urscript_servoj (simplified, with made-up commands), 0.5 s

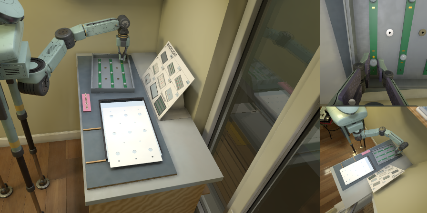R joints -68 103 84 62 -98 -101 102, 737 375 71, 0 0 -100, -99 14 0, 14. Torso joints 618. Base. Camera 397 -1121 913, 32 71 -63, 94 -31 13
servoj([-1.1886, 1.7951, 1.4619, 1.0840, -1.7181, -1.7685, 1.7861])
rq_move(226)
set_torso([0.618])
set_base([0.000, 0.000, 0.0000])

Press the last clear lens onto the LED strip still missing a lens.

servoj([-1.2033, 1.7718, 1.4973, 1.1169, -1.7173, -1.7233, 1.7728])
rq_move(240)
set_torso([0.619])
